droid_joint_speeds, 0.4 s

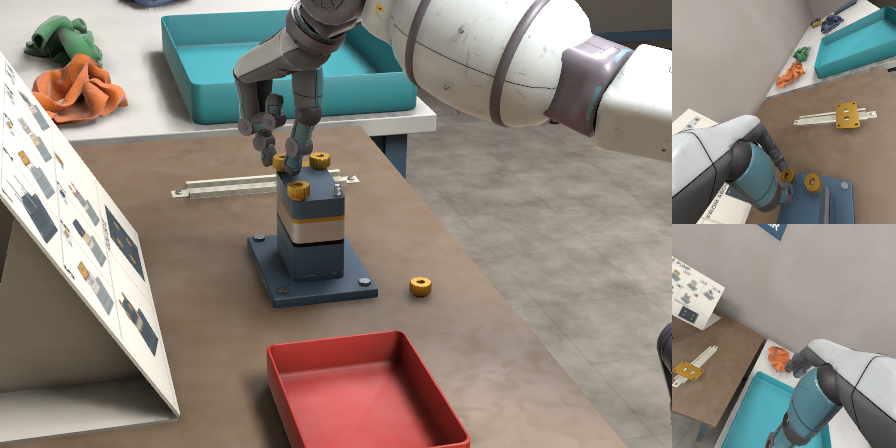R joints 29 106 -4 127 85 -58 42, 545 -429 444, 0 0 -100, 100 0 0, 119, tips 21 -14 152, 30 130 154, 6 130 155. L joints 61 38 -47 98 60 -67 -4, 737 123 134, -1 0 -100, -69 72 1, 7, tips 19 -38 153, 24 -76 155, 9 -55 79. Torso joints 524. Camera 837 1342 585, -12 -91 -40, -99 13 1

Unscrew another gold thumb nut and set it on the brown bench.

[-0.02, 0.00, 0.02, 0.00, 0.00, 0.00, 0.01, 0.00, 0.000, 0.000, 0.000, 0.000, 0.000, 0.000, 0.000, 0.000, 0.000, -0.08, -0.05, 0.03, 0.15, -0.53, -0.17, 0.77, 0.93, -0.015, 0.043, 0.010, -0.006, -0.044, 0.013, 0.000, 0.002, 0.006, 0.000]
